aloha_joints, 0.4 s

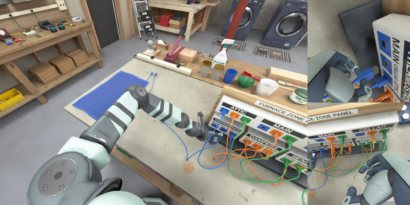R joints 161 23 -28 91 -35 -60 52, 466 -333 348, -20 79 -58, 59 -38 -72, 20, tips 14 17 90, 14 62 91, 5 37 63, -8 34 55. L joints 87 18 57 87 5 11 93, 567 -80 74, 51 -86 -3, -2 -5 100, 3, tips 16 -27 91, 15 -48 92, 5 -38 52, -9 -36 47. Torso joints 827. Base. Head 33 48. Camera 121 42 679, 56 37 -74, 55 -84 0
[1.511, 0.309, 1.000, 1.523, 0.089, 0.189, 1.626, 0.04, 0.016, -0.027, 0.091, 0.015, -0.048, 0.092, 0.005, -0.038, 0.052, -0.009, -0.036, 0.047, 2.802, 0.407, -0.495, 1.592, -0.607, -1.043, 0.900, 0.25, 0.014, 0.017, 0.090, 0.014, 0.062, 0.091, 0.005, 0.037, 0.063, -0.008, 0.034, 0.055, 0.827, 0.000, 0.000, 0.000, 0.577, 0.831]

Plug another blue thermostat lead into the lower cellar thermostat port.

[1.507, 0.296, 1.003, 1.510, 0.092, 0.189, 1.630, 0.00, 0.017, -0.045, 0.080, 0.019, -0.031, 0.080, 0.005, -0.038, 0.053, -0.009, -0.036, 0.047, 2.802, 0.407, -0.495, 1.591, -0.607, -1.043, 0.900, 0.25, 0.014, 0.017, 0.090, 0.014, 0.062, 0.091, 0.005, 0.037, 0.063, -0.008, 0.034, 0.055, 0.827, 0.000, 0.000, 0.000, 0.575, 0.831]
